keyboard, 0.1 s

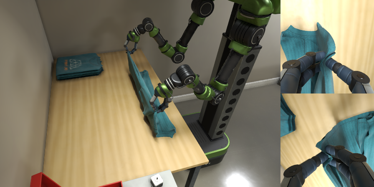R -73 689 1295, -28 95 -11, 96 28 -3, 0, tips 0 -6 144, 12 4 147, -12 4 146. L 90 719 740, -28 95 -11, -95 -29 -13, 0, tips 0 4 144, 12 -11 146, -12 -10 146. Base. Camera 1716, 1 64 77, 100 -1 0

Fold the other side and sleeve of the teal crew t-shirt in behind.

R> d4 r1 w2 L> d5 r2 w1
